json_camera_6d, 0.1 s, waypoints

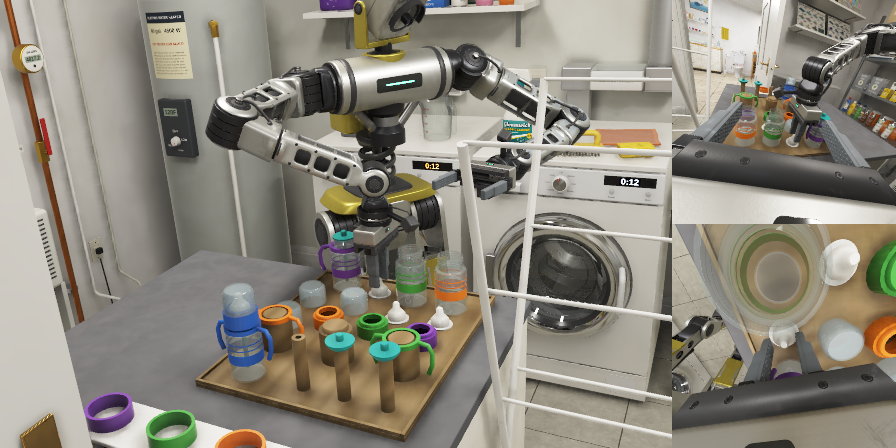R 87 109 1413, 7 93 35, -47 34 -81, 32. L 256 -72 1429, -70 31 -64, -70 -20 68, 110. Base. Camera 655, -8 -93 -36
{"right": {"position": [0.087, 0.109, 1.413], "rotation": [0.878, 0.107, -0.466, -0.473, 0.342, -0.812], "gripper": 0.032}, "left": {"position": [0.256, -0.072, 1.429], "rotation": [-0.082, -0.931, -0.355, -0.705, -0.198, 0.681], "gripper": 0.110}, "base": [0.000, 0.000, 0.000]}

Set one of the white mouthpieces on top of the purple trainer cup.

{"right": {"position": [0.087, 0.108, 1.413], "rotation": [0.880, 0.100, -0.465, -0.469, 0.344, -0.814], "gripper": 0.000}, "left": {"position": [0.256, -0.072, 1.429], "rotation": [-0.080, -0.931, -0.357, -0.701, -0.202, 0.684], "gripper": 0.110}, "base": [0.000, 0.000, 0.000]}
